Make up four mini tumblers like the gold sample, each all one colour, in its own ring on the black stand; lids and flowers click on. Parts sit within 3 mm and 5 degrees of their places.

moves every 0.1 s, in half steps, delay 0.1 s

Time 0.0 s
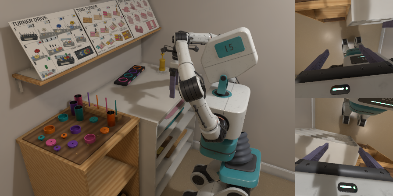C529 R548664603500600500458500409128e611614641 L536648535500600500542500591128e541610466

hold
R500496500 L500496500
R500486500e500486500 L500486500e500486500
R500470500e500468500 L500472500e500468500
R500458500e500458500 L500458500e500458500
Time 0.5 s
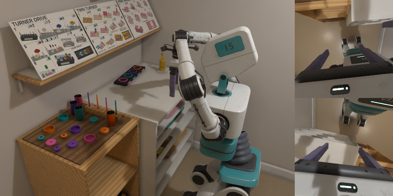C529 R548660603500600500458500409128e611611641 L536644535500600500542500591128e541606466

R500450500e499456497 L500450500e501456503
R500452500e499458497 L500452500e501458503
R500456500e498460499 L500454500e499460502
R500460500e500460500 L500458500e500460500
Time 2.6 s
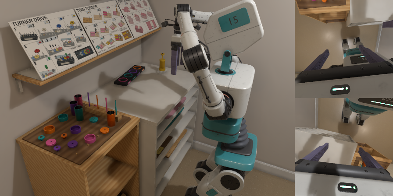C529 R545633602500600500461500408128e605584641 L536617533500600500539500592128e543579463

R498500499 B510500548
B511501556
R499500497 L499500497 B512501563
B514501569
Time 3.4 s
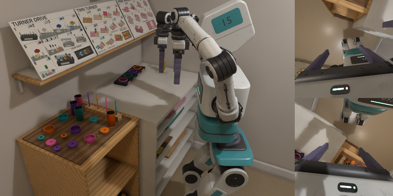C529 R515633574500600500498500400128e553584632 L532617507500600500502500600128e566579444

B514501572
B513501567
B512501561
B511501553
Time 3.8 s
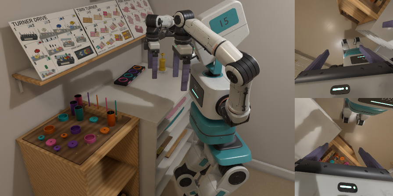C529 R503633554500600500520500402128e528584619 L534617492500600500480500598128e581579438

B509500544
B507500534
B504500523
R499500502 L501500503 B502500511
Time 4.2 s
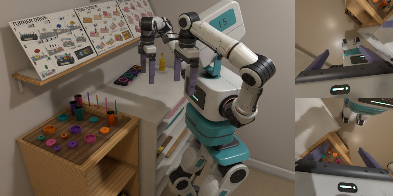C529 R498633541500600500532500405128e517584611 L537617483500600500468500595128e589579437

L499500502 B506500508
B518500516
B531501527
B536501532
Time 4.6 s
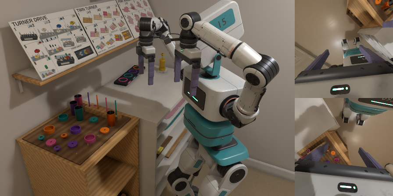C529 R494632536500600500536500407128e506584605 L535617480499600500464500593128e587579434

B530501527
B515500513
R507496505
hold
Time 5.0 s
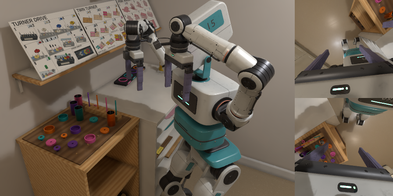C529 R483633525501600500542500409128e495584597 L527617472500600501458500591128e584579431

hold
hold
hold
hold
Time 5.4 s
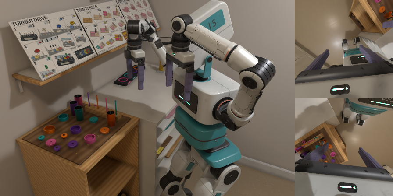C529 R484633526500600500542500409128e496584598 L528617472500600500458500591128e584579431

hold
R501502498
R503504492497502497500
R503508484492504493500
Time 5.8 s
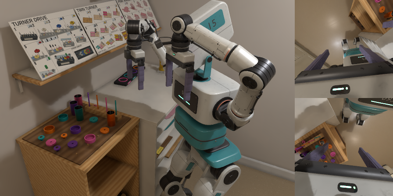C529 R484633525500600500542499409128e496584598 L528617472500600500458500591128e584579431

R506512477488508487500
R509514467484510484500
R510516459479514480500
R513516452477518475500
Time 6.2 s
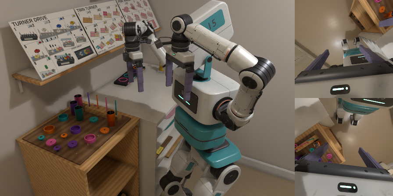C529 R486636519510599489535486407128e491587599 L528617472500600500458500591128e584579431

R513514445475522470500
R511508438472526465500
R508502435470530460500
R503496431467536455500
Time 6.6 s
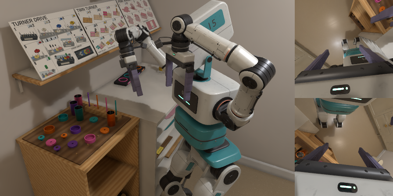C529 R488638507530589466511462408128e485595601 L528617472500600500458500591128e584579431

R492488427467542448500
R477480428469548443500
R458476432471554437500
R437474438473558433500
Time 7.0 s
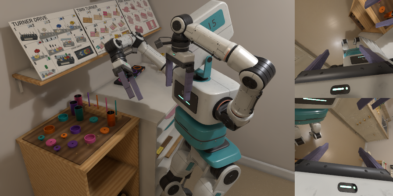C529 R486636493544566439469447421128e479603604 L528617472500600500458500591128e584579431

R412476448475562427500
R386486462477566422500
R364500477477570420500
R347514495480572419500
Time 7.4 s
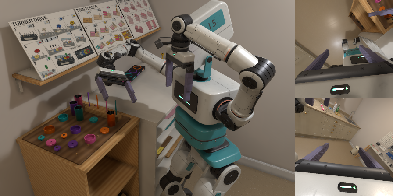C529 R468631481534529411415470457128e474617610 L528617472500600500458500591128e584579431

R336530514482574419500
R334546533482574424500
R340558545486572431500
R354566554489570441500
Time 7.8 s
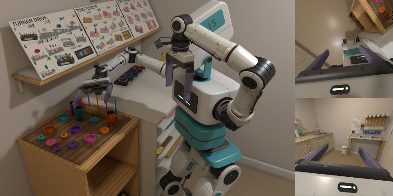C529 R428639484485507401407533517128e473631618 L528617473500600500458500591128e584579431

R373570559494566451500
R393572562499562460500e497518501
R412570558505558468500e494516494
R432568555512554477500e491506484
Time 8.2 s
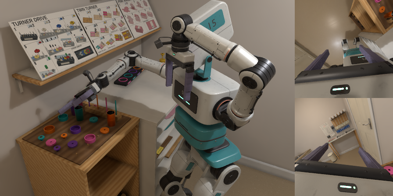C529 R402655497444517419442562553128e473636618 L528617473500600500458500591128e584579431

R448566552519548483500e488504479
R460562554522544486500e486504474
R472558556526542488500e485500469
R482554557527540490500e487500472
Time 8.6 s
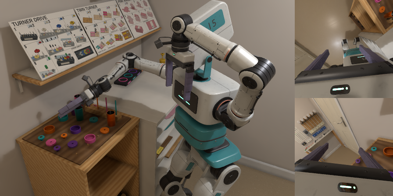C529 R391669509423535447474558577128e470636613 L528617473500600500458500591128e584579431

R492550559528538493500e486500468
R498544559530536494500e487502470
R504538561529532495500e488504468
R511530559527530495500e489504471
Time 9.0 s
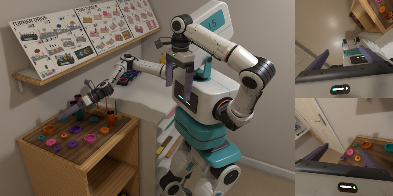C529 R389680522415548479500540592128e468637607 L528617472500600500458500591128e584579431

R518524557525528494500e490506473
R521518554525526496500e492506476
R523514550523524495500
R523510544520522497500
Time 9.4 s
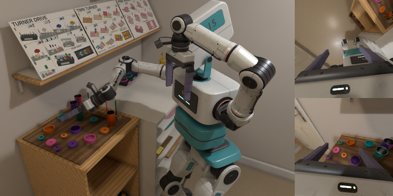C529 R394685535415552507521521595128e466638602 L528617472500600500458500591128e584579431

R522504540520520498500
R522502535518518498500e495504483
R522502529516514497500e495508483
R519500526514512496500
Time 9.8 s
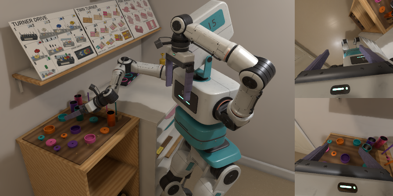C529 R398686542418551524533509594128e465638599 L528617472500600500458500591128e584579431

R515498518509510499500
R511498512506508500500
R506500508504504499500
R502500505503502499500
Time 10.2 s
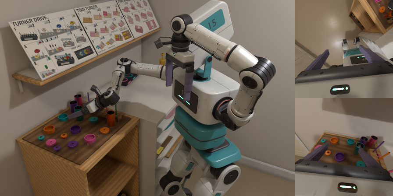C529 R402686547421550535541501591128e464638597 L528617472500600500458500591128e584579431

hold
hold
R492506499501494498460
R481514500499486497460
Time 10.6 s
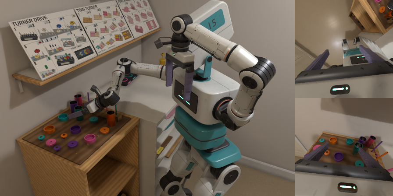C529 R402686547421550535540500591128e465638598 L528617472500600500458500591128e584579431

R473524499498480495460
R469528498498478493500
R472528496498478493466
R479524495498482495500
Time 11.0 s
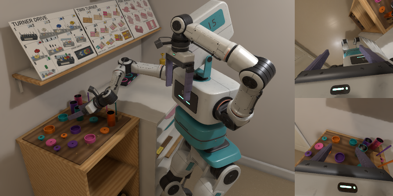C529 R395691547419554523527499596079e466640604 L528617473500600500458500591128e584579431

R497518490498494499500
R516514484499506502500
R527514484502514505500
R525516490502520507500
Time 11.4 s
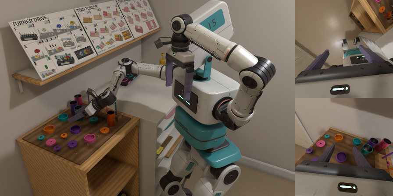C529 R396695545419554521525500597076e465642601 L528617472500600500458500591128e584579431

R515530499502518507500
R503542503502514505500
R495542507501508503500
R492534506
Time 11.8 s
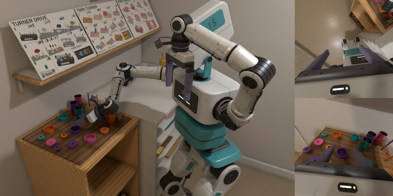C529 R399702544420550532537500593076e464647594 L528617472500600500458500591128e584579431

R492524504
R496514501500500500500
hold
hold
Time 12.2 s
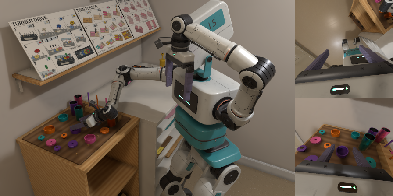C529 R397707545420550532537500593076e464649593 L528617472500600500458500591128e584579431

hold
R493508502
R488520504
R488528504
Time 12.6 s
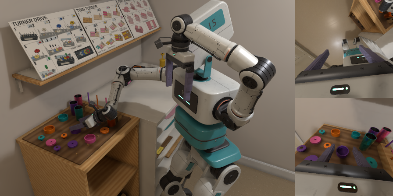C529 R396708545420550532537500593076e464649593 L528617472500600500458500591128e584579431

R490528503
R493522502
R495514502
hold
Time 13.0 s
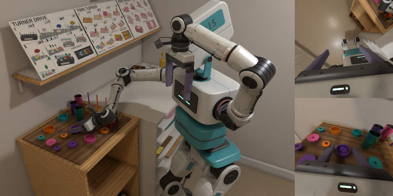C529 R394714546420550532537500593076e464652592 L528617472500600500458500591128e584579431

hold
R500500500500500500471
R500500500
hold
hold
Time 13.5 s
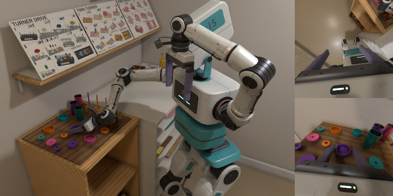C529 R394714546420550532537500593068e464652592 L528617472500600500458500591128e584579431

hold
hold
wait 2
R500480500
R500458500
